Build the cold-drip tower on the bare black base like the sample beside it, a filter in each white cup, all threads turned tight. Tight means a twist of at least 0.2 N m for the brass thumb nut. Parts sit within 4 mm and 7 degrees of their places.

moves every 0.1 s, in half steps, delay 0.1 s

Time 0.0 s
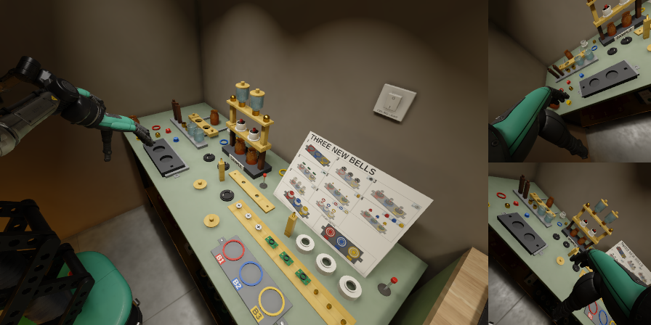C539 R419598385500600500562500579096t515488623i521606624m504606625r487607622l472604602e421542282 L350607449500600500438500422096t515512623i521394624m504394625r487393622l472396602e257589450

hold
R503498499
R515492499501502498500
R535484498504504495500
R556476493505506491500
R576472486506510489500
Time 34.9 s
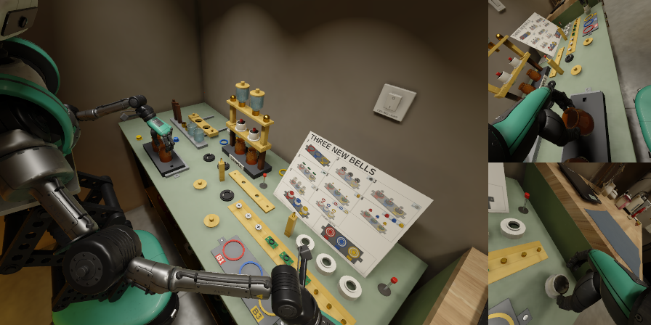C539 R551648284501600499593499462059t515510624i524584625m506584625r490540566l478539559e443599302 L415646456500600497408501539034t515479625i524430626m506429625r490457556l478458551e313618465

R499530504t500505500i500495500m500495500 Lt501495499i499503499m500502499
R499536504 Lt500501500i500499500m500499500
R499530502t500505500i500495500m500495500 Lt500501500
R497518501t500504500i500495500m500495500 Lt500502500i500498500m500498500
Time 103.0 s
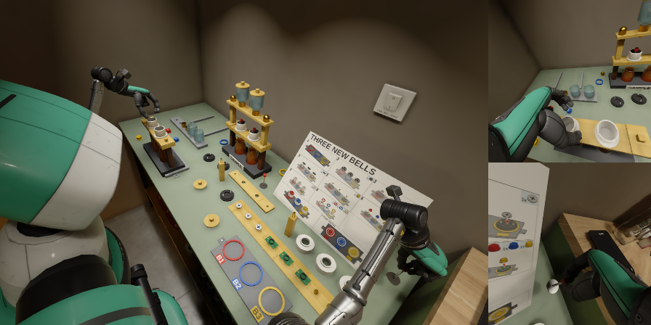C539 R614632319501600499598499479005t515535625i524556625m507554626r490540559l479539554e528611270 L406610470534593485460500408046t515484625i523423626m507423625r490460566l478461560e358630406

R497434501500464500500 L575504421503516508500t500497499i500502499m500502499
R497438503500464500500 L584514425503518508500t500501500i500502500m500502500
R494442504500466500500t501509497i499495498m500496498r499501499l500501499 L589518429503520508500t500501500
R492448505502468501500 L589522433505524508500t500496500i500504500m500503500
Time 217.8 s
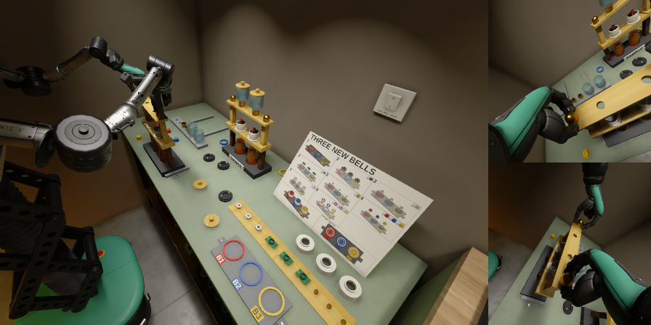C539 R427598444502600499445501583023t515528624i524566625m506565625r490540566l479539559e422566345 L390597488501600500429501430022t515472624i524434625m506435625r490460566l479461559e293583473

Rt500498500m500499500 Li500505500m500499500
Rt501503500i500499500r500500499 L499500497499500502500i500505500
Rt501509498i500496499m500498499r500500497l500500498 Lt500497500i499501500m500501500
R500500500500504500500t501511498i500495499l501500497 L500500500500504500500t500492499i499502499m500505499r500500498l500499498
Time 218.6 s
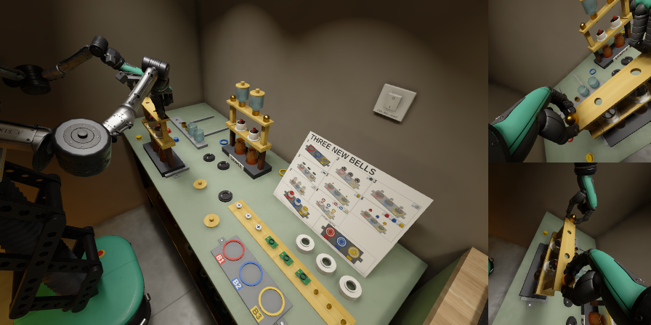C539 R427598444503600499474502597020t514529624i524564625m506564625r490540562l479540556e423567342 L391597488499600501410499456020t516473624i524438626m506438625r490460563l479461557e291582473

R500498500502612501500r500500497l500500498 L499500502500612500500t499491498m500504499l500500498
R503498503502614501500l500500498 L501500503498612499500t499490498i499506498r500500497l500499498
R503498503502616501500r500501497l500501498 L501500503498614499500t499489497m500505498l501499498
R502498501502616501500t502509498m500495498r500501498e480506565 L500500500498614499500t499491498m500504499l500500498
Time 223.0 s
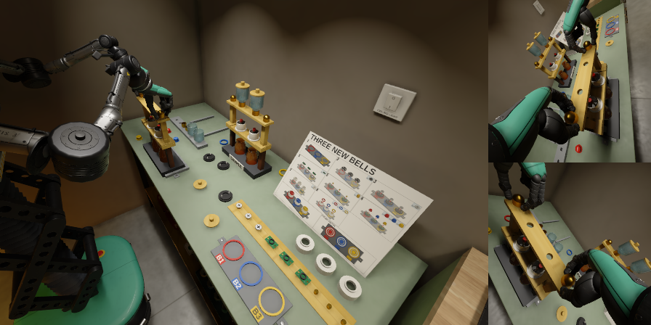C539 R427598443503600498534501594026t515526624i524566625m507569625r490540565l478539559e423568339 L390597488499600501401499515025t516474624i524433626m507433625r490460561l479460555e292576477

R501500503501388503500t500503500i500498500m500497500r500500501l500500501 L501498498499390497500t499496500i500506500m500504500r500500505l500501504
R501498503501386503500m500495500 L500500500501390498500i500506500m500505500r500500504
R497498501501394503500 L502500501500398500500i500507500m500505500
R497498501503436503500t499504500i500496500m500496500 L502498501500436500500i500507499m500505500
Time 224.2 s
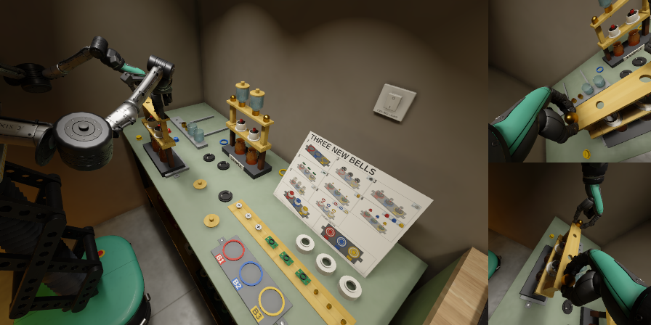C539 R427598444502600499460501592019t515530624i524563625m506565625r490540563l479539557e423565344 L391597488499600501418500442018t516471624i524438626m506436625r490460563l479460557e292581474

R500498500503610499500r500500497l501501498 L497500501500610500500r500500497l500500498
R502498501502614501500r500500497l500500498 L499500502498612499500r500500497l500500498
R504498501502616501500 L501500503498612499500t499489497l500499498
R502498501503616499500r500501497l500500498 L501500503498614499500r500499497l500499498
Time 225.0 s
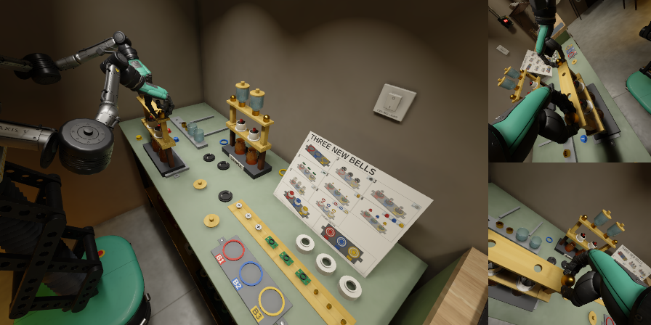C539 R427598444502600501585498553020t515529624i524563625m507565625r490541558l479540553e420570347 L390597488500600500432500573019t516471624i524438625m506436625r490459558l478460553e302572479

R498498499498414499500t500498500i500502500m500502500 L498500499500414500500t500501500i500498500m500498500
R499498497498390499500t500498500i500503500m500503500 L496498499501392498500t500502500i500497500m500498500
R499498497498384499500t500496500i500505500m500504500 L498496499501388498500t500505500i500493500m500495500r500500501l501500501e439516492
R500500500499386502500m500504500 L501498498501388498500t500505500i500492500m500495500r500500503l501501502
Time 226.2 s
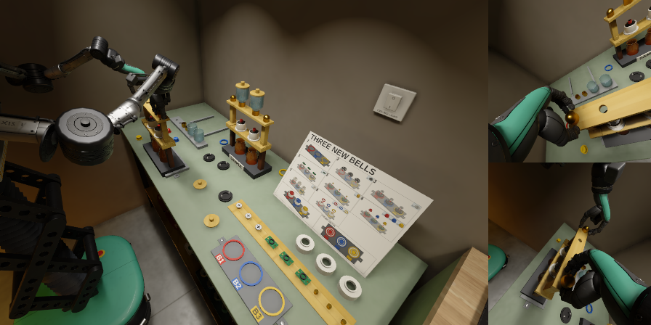C539 R427598444502600500439501579032t515524624i524571625m506571625r490539564l479539558e423564347 L390597488500600500434501425034t515477624i524429625m506429625r490459565l479461559e294581474

hold
Rr500501501 L500500500
hold
Rt500503500i500497500m500495500 Lt500496500i500505500m500505500
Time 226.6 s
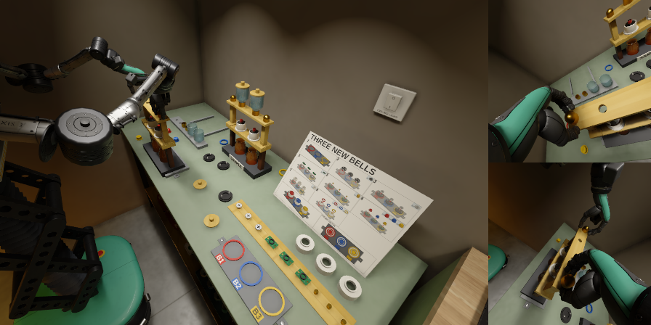C539 R427598444502600500439501579032t515524624i524571625m506571625r490540565l479539559e423564347 L390597488500600501434501425034t515477624i524429625m506429625r490459566l479461559e294581474

R501500498i500496500
Rt500503501m500495500 Lt500496500i500505500m500505500
Rt500503501i500496501m500495500 Lt500496500i499505500m500505500
Rt500503500i500496500m500495500 Li500505500m500505500
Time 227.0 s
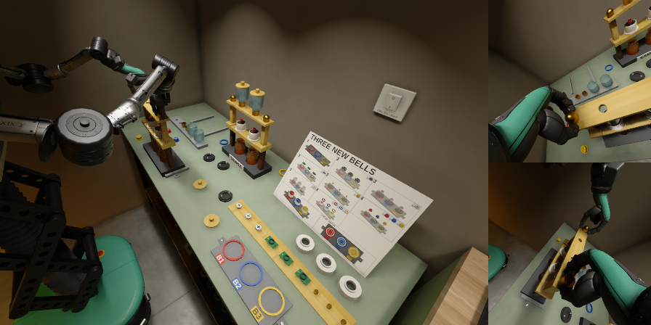C539 R427598443502600500439501579025t515526624i524567625m506566625r490540566l479539559e423564347 L390597488500600501434501425024t515473624i524434625m506434626r490459566l479461559e294581474

Rt500505500i500495500m500497500 Lt500497500i500505500m500506500
R502500501500518500500t500501500i499494500m500500499 L500500500499518502500t500499500i500501500m500501500
R502500501501560498500 L500500500499558502500t501494498i499502499m500502498r500500499l500499499
R501500498501594498500t500503499i500499500m500498499 L500500500499592502500t501489497i499503498m500503497r500500497l501500498
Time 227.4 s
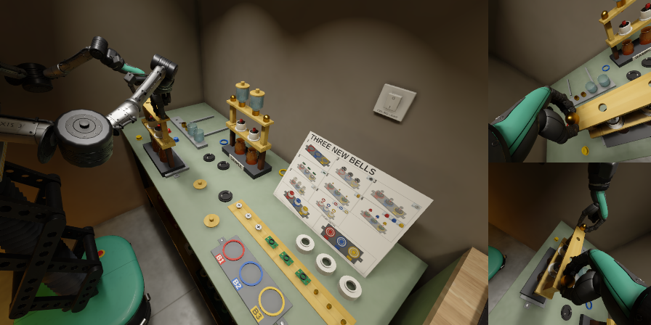C539 R427598444502600500448501585021t515527625i524562626m507565626r490540566l479539559e423564346 L390597488499600501427500432021t515473625i524437626m506437626r490459566l479461559e294580475

R499500497500606500500t501508498i500499499m500494499e501522453 L497500501500606500500t500488497i499505498m500505497l501500497
R503500499502610501500t501513497i500499499m499491498r500500497l500501498 L499498502498608499500t499490497r500500497l501499497
R504500501502614501500t501513497i499495498m499491497l501500497 L500498504498610499500t499491498i499506499r500500497l501499497
R504500501503616499500t501511497m499490496l501501497 L501498503498614499500r500500497
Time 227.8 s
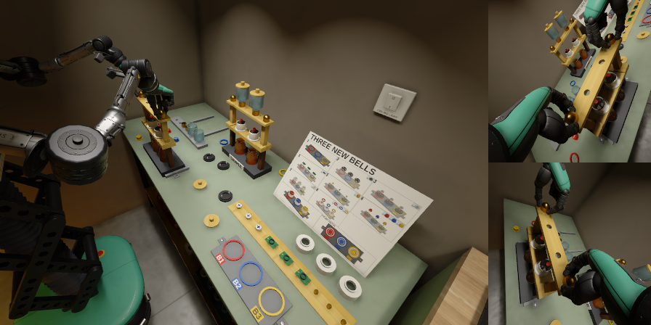C539 R426598443502600500522500598017t515531624i524561625m507566626r490540564l479539558e423568337 L390597488499600501400499502019t517470624i524436625m506436625r490459562l479460556e288575478

R504500500501616498500r500500497l501501497 L499500502500614500500t498492498i499507498m500506498r500500497l500500498
R504500500500606500500t500507498i499496499m500493498r500500498l500500499e482502564 L500500500500604500500t499494499i499505499m500505499
R503498499500564500500t499502500i500499500m500498500r500500501l500499501 L500498500500564500500t500499500i500501500m500501500r500500501l500500501
R503498497501512498500t499500500i500501500m500501500l500499502 L500498500500512500500t500501500i500499500m500499500
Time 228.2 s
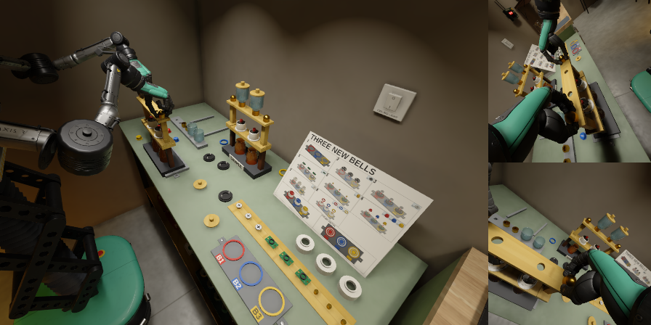C539 R427598444502600500583499555017t516531624i524560625m506565626r491540561l479540555e420570346 L391597488500600501429499571019t516470624i524436626m506436625r490459560l479460554e300572479

R501500496498452499500t500499500i500502500m500502500 L498500499500452500500t500501500i500498500
R499500497498406499500i500503500m500503500 L498498499500410500500t500502499i500498499m500498499
R499500497500386500500t498498500i500503500m500503500e521484439 L498498499500390500500t500503500i500497500
R501500498499384502500t498494500i500507500m500506500 L501498498501386498500t500504500i500496500m500496500e443510493
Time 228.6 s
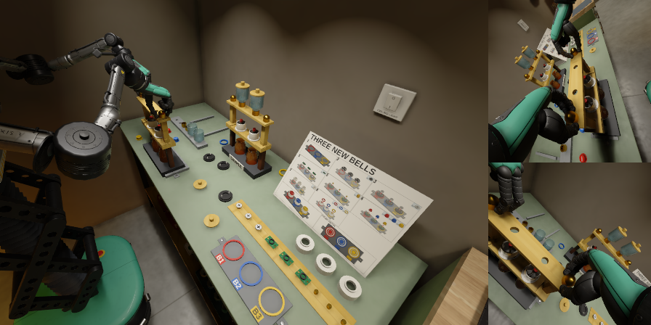C539 R427598444502600499555500584022t517529625i524564626m506568626r491540563l479539557e422569342 L390597488499600501407499537023t517472624i524433625m506433625r490459561l479460555e295574479

R500500500499384502500t498493500i499508500r500500502l500500501 L501498498501390498500m500497500
R499500502501386503500t499504500i499500500m500496499r499500503l500500502 L501500498499392497500t499499501i500504500m500502501r500500505l500501504
R499500502503386503500i499500500l500500502 L502500501501390498500t499496501i500506500m500505500
R497500503503392503500i500499500 L502500501501394498500i500506500
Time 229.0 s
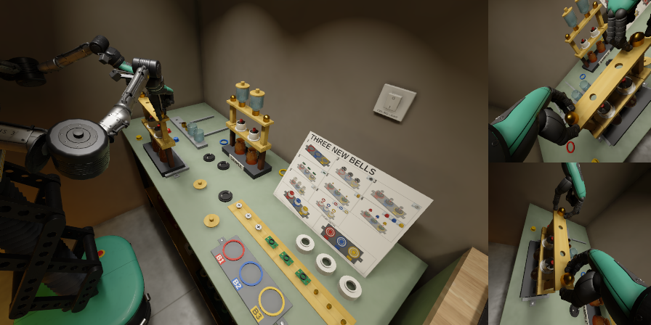C539 R427598443503600498476502597027t515526625i524569626m506568625r490540565l479539559e424566339 L390597488500600500410500457027t516474624i524433626m506432626r490460564l479461557e287576477

R499500502503430503500t500501500m500495500 L503498499501432498500t499500500i500506500m500506500
Rt500502499i500499500m500500501 L501498498500474500500i499502500m500505500
R498498499500496500500t500506498i500497499m500499499r500500499 Lt500496499i499502499m500500499
R498498499t501512497i500495499m500498499r500500497l500500498 L498500499t501490498i499503499m500500499r500500499l500500499
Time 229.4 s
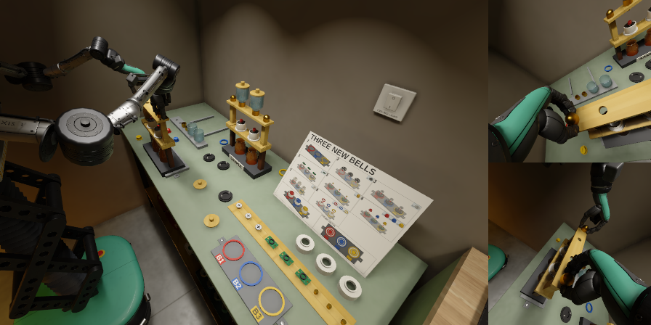C539 R427598444502600500439501580022t515529625i523568625m506564625r490540566l479539559e423564347 L391597488501600500434501425022t514475625i524438626m506438626r490459566l479461559e293579475

Rt501513497i500495499m500496498l501500497 Lt502485496i500504498m500501498r500500497l501500497
R499498502500508500500t501511497m500495498r500500497 L500500500499508502500t502486496i499506498m500505498
R500498500500546500500i499495499r500500497l501501497 L500500500501544503500t502488497i499507498r500500497
R502500501501586498500 L500498500499584502500r500500497l501500497
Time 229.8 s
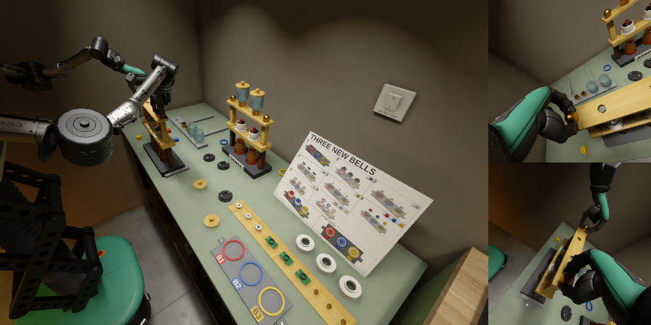C539 R427598444502600500444501583019t515532624i524567625m507565625r490540563l479539557e423564347 L391597488500600500430500429019t515470624i524436626m506436625r490459563l479461557e293579475

R498498499501606498500r500500497l500500498 L498498499500604500500
R498498499503610499500r500501497l500500498e501516468 L498498499498608499500r500500497
R499498502503612499500 L499500502498610499500t500488497r499500497l500500498
R501498503502614501500r500501497l500501498 L501500503498614499500
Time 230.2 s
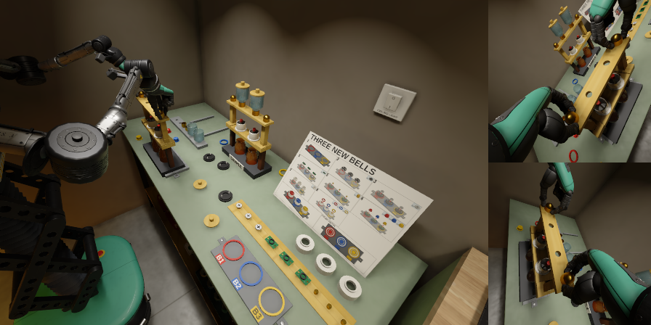C539 R427598443502600499516500599019t514532624i524566625m507565625r490540559l479540554e424567337 L390597488499600501400499496019t516471624i524437626m506437625r491460560l480461554e287575478

R501498503502616501500 L500500500500614500500r500499497l500499498
R502498501503614499500t502509498 L501500498500612500500t500490498i499506499m500503499
R500498500501578498500t501504499i500498499m500498499r500500501 L501500498500576500500t500496499i500503499m500501499r500500499l501500500
R500498500498530499500t500499500i500501500m500501500l500499501 Lt500501500i500499500m500499500r500501502l500501501
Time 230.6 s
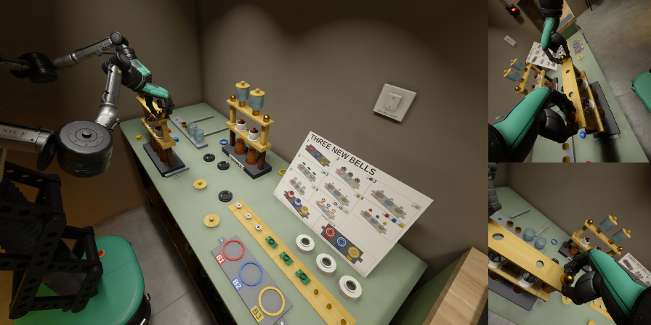C539 R427598444502600501582498558019t514532624i524567625m507565625r490541557l478541552e421570345 L390597488500600501428499569019t515471625i524437626m506437625r490459557l479460552e299572479

R500498500498468499500 L498500499500468500500r500501502
R498498499498418499500t501498500i500502500m500502500e521488446 L498500499500418500500t500501500i500498500m500498500
R499500497498392499500t500498500i500503500m500503500 L498498499501392498500t500502500i500497500m500497500
R499500497498384499500t500496500i500504500m500505500 L499496497501388498500t500504500i500494500m500495500
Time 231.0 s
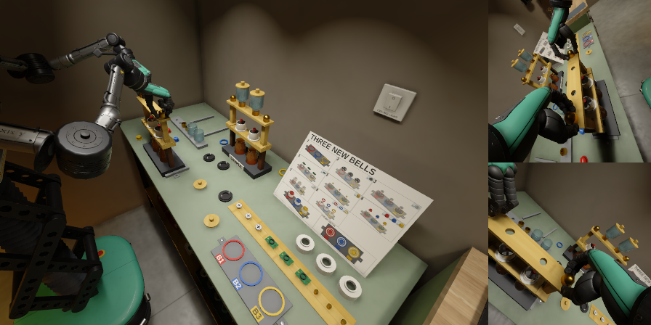C539 R427598444502600499560499580023t514529624i524568625m507567625r490541558l478540553e422569343 L390597488499600500409499542023t515473625i524435626m506434625r491460559l479461553e295573479

R501500498500386500500i500502500m500503500 L499498497501388498500t500504500i500494500m500495500r500500503l500500502
R502498501499388502500t500496500r500500502l501500502 L502500501501390498500r500500504l500499504e488516491
R502500501499386502500i500499500r500500503l500500503 L502500501501390498500i500499500
R500500500501386503500t501497500r500500504 L503500499501390498500l501500503
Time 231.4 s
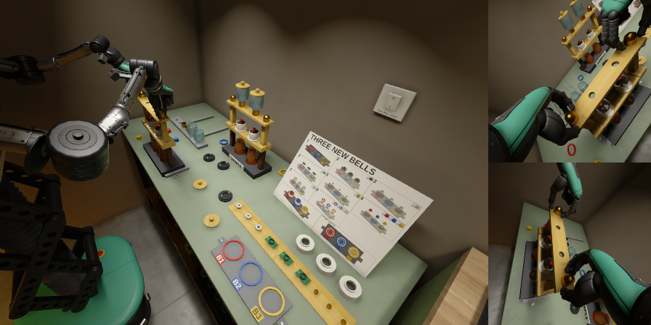C539 R427598443503600498482502598030t514525624i524571625m507570625r490541559l478540554e424566338 L390597488500600501407500463033t515477625i524429626m506429625r491460562l479461556e286574478

R498498499503418503500r500500503l500500503 L501498498501418498500r500500502l500500502
R497498501501462503500 L500498500500462500500l500500502
Ri500501500r500500502 Lr500500502l500500502
Rr500500502l501500502
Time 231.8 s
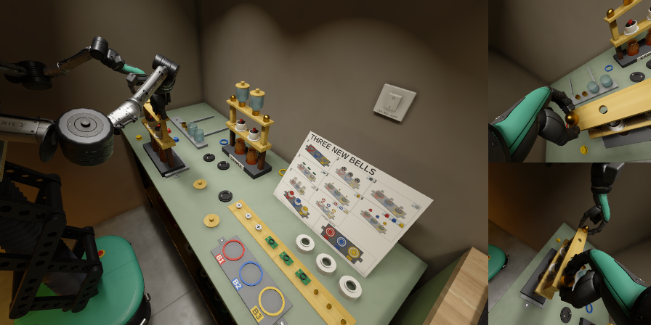C539 R427598444502600500439501579032t515523624i524570625m507570625r490541563l478539557e423564347 L391597488500600501434501425033t515477625i524429626m506429625r491460564l479461558e293578476

Rr500500502
Rr500500502
Rt500504500i500497500m500497500 Lt500496500i500505500m500503501
R500500500500502500500t500505500i500496500m500496500 Lt500495500i500506500m500504501
Rm500496500 Lt500495500i500506500m500505500
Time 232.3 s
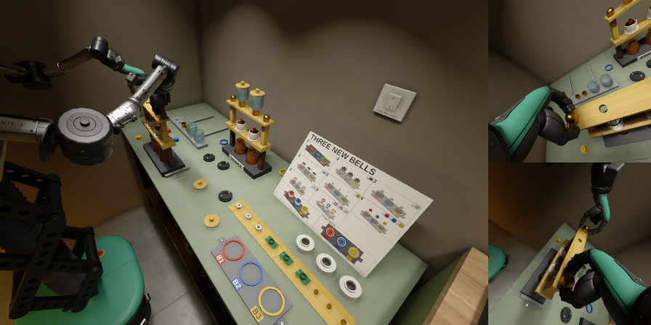C539 R427598444502600500439501579032t515523624i524571625m507570625r490541566l479539559e423564347 L390597488500600501434501425031t515476625i524430626m506429625r491460565l479461559e294578476

Rt500504500i500496500m500496500 Lt500495500i500507500m500506500
Rt500504500i500496500m500496500 Lt500495500i500507500m500506500
Rt500499500i500496500m500496500 Lt500500499i499502500m500505500
R500500500501514498500i500496500m500501500 L500500500500516500500t500497499i499504499m500501499
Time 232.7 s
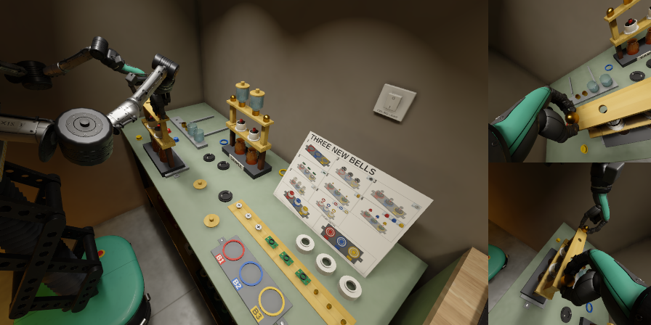C539 R427598444502600500440501580022t515528624i524565625m507565625r490541566l479539559e423564347 L390597488500600501434501425021t515472625i525437626m506436626r491460565l479461559e294578476

R503500499501556498500i500496500m500501500 L500500500499556502500t501492498i499505498m500502498l500500499
R503500499500594500500i500498500 L498500499499594502500t501486497i499507498m500503498r500500497l500500497
R499498497502610501500t500505499m500497499 L498498499500608500500t501485497i499507498m500504499l501500497
R500500500503612499500t501510498i499498499m499494498r500500497l500500498e498514476 L499498502500610500500t500487497i499508498m500504499
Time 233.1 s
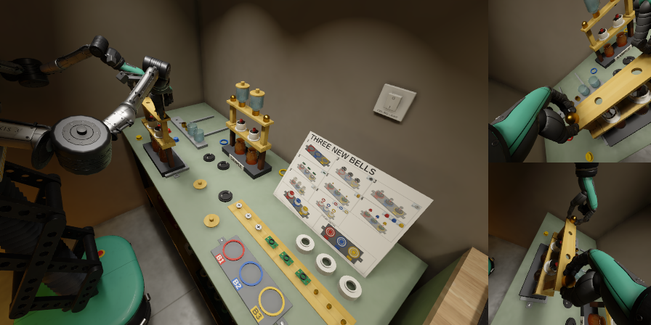C539 R427598444502600499472501596022t515526624i524561625m507566625r490541566l479539559e424566340 L390597488499600500411499454020t516472625i524437626m506437625r491460565l479461558e288576478

R502500501502614501500t501512497i499497498m499492497 L501500503498612499500r500500497l501499498
R504500501502614501500i499496499r500500497l501500497 L501500503498614499500i498509497m500505498l500500498
R504500501502616501500i499495499m500491498r500500497 L501500503498614499500
R504498501501606498500t500506498i499497499m500494498r500500498 L500500500500604500500t500492498i499506498m500503499r500500499l500500499
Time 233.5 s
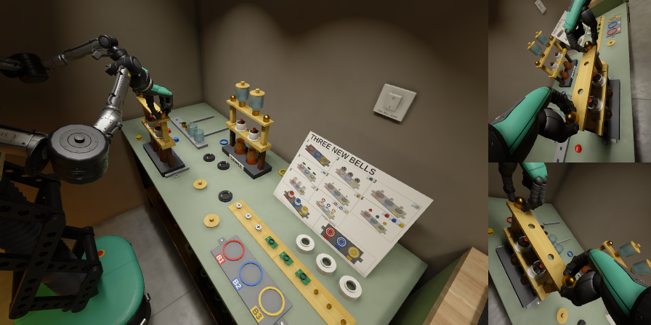C539 R426598443501600500550499586019t515530624i524562625m506566625r490541563l479539557e423569339 L390597488499600501406499533019t516471625i525437626m506437625r491460561l479460555e291572479

R503498499501564498500t500502500i500499500m500499500r500500501l500500501 L501500498500564500500t500498500i500502500m500501500r500500501l500500501
R501498498500512500500t499500500i500501500m500501500 L498500499500512500500t500501500i501499500m500499500
R501498498498452499500t500499500i500502500m500502500 L498500499500452500500t500501500i500499500m500498500
R499500497498406499500t500498500i500503500m500503500l500500501e525486441 L498500499500408500500t500502500i500498500m500498500
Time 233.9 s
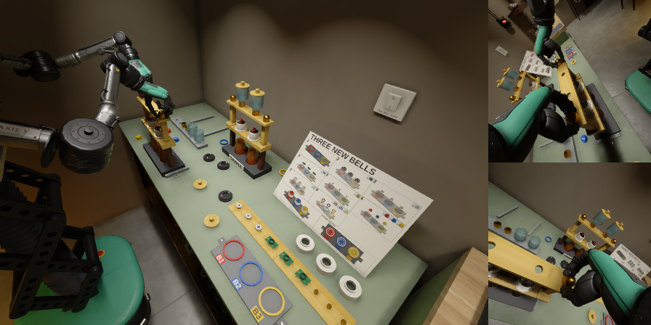C539 R427598444502600500584498554021t516528624i524562625m506566626r490540563l479539557e419571348 L391597488500600501430499572021t516472625i525436627m506436626r491460561l479461555e301570479

R499498497498386499500t500498500i500503500m500503500 L499498497501390498500t500502500i500497500m500498500
R501498498500384500500t500497500i500504500m500504500 L499496497501388498500t500506500i500492500m500494500r500500501l500500501
R500498500501386503500 L501498498499390497500t500504499i499492499m500494499r500500502l500500502
R499498502501386503500t500502500i500497500m500496499r500500503l500500502 L503500499499390497500t500494500i499507499m500504500r499500504l500500504
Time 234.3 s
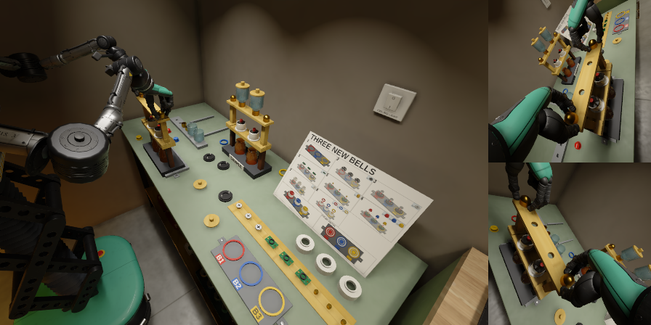C539 R427598443503600498527501596027t515526624i524566625m506569626r490541563l479539558e424568338 L390597488499600501400499506027t515475625i525432626m506432626r491460562l479461556e287572479

R499500502501386503500t500504500m500495500 L503500499501388498500t500493500i499508500m500505500
R499498502501392503500i500495500m500495500 L502498501501394498500i499506500
R499498502501432503500t499504500i499500500m500495500 L500498500500432500500t500499500i500504500m500506500
R499500502502474501500t499498500m500495500 Li500502499
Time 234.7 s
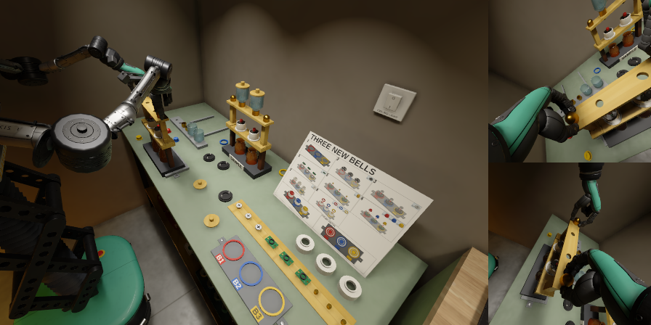C539 R427598443503600499449502586022t516528624i524565626m506565625r490540566l478539560e423565345 L390597488500600501426501433022t515472625i524435626m506434626r490460566l479461560e291576477

Rm500495500 L500500500499496502500m500506499
Rt500501500i500499500m501500500 Lt501493498i499503499m500501499
Rt501507499i500497499m500499499r500500499l500500499 Lt501488497i499505499m500501498r500499498l500500498
R501500498500508500500r500500497l500500497 L501500498500508500500t502484496i499507499m499503498r500500497l501500497
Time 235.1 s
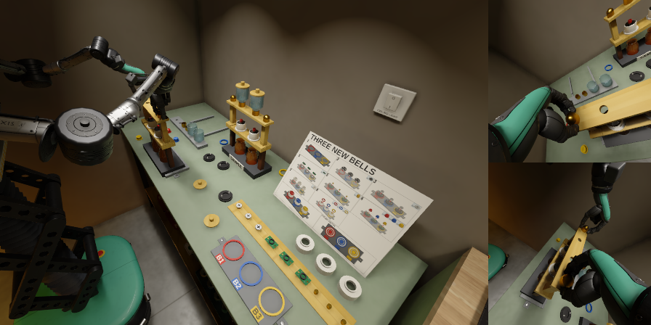C539 R427598444502600500439501580022t515526624i523565625m506561626r490541566l478539560e423564347 L390597488500600500434500425021t515473625i524437625m507438626r490460566l479461560e293577477

R503500499500548500500i500497499m499497499l501500497 L500500500500546500500t502486496i499507498m499505498
R502498501500590500500t500506499m500497499r500500497 L498500499499588502500i499508498r500500497l501499497
R498498499503608499500t501507498i500496499m500496498r500500497l501501498 L496500499499608502500r500500497
R498498499503610499500t502509498i499495499l500500498e499516470 L497500501500610500500t501488497l500500498
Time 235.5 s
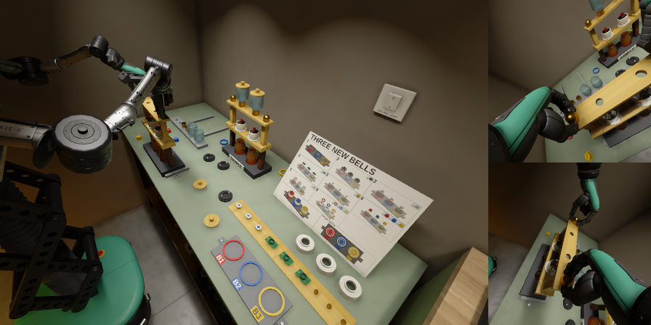C539 R427598444502600499469502595019t514529624i524564625m506562625r490540563l479539557e424566341 L391597488499600501413499450018t515470624i524436626m506437625r490460563l479461557e288574478

R500498500502612501500t502510498i499494499m500495498r500500497l500500498 L499500502500610500500r500499497l500500498
R501498503502616501500r500500497l500500498 L501500503498614499500
R501498503503616499500t502511497i499493498m500494498l500501498 L502500501498614499500r500499497l500499498
R501498503503610499500t502509498i499495499m500495499 L502500501498610499500t500490497i499506498m500503499
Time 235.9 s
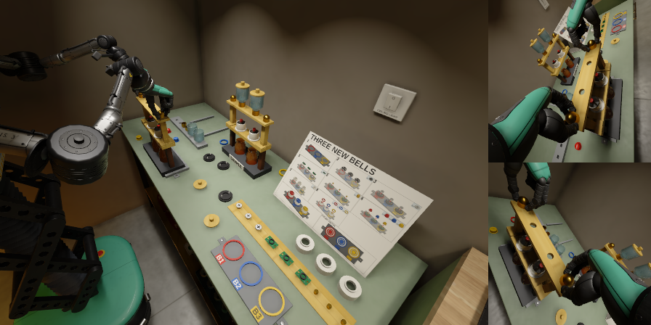C539 R427598443501600500547500588018t514529624i524564625m506562625r490540560l479540554e423569339 L390597488499600501404499529018t515471624i524437626m506438625r490459559l479460554e290571480

R500498500500574500500t501503499i500498499m500498499r500500501l501500500 L501500498500572500500t500496499i500502499m500501499r500501500l501500500
R498498499498524499500t500499500i500501500m500501500l500499501 L501500498500524500500t500501500i500499500m500499500r500500502l500501501
R498498499498464499500t500499500i500502500m500502500e513490477 L498500499502462501500t500501500
R498498499498414499500t500499500i500503500m500503500 L498500499502414501500t500502500i500498500m500498500r500500501
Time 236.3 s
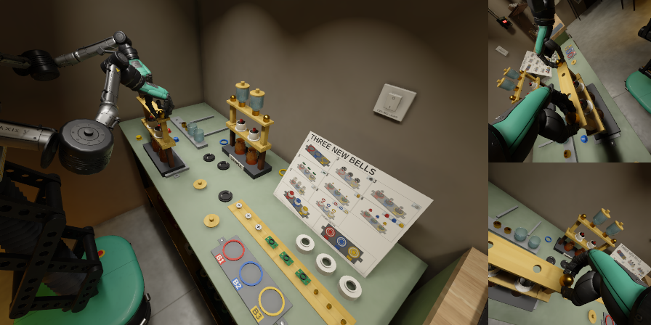C539 R427598444502600500585498553020t514528624i524564625m507562625r491540560l479540554e419571348 L391597488500600500431500573020t515472625i524436626m506437625r490460559l479460553e301569480

R499498497498390499500t500498500i500503500m500503500 L498498499501392498500t501502500i500497500m500497500
R499500497498384499500t500495500i500505500m500506500r500500501l500500501 L499496497501388498500t501505500i500494500m500495500l501500501
R500500500499386502500t501495500m500506500r500500502l500500502 L501498498501388498500i500494500m500494500r500500502l501501502
R500500500499388502500t501497500r500499503l501499503 L503498499499390497500t500503500i499496500r500500504l501501503
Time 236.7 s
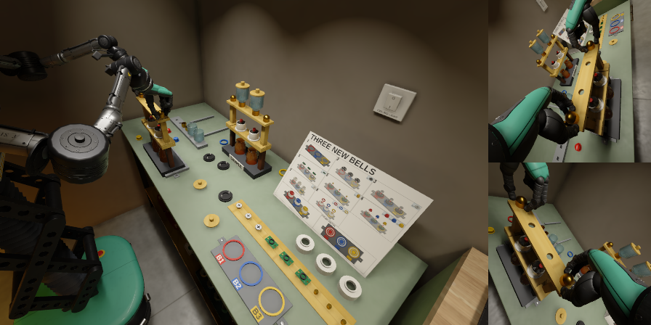C539 R427598443503600499530500595026t514526624i524568625m507566625r491540560l478540554e423568338 L390597488499600501401498510027t515475625i524433626m506433625r490460560l478460554e287571480

R500500500499386502500r500499503 L502500501499390497500r500500504
R499500502501388503500l501499502 L500500500501390498500r500499503l500500502
R499500502503422503500r500500502l500500502 L500498500501422498500r500500502l500500502
R500498500501466503500 Li500501500r500500502
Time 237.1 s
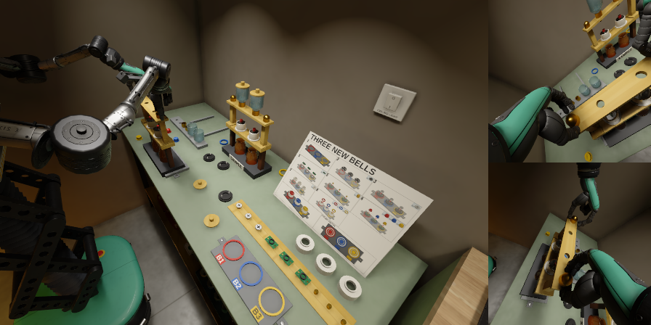C539 R427598443503600499452502588033t515522624i524571625m507570625r491539564l479538557e423565344 L390597488500600500424500435034t515478625i524429626m506429625r490460564l479461557e290574478

R498498499 L498500499501494503500l500500502
Rr499501501l500500501
hold
L501500498500500500500
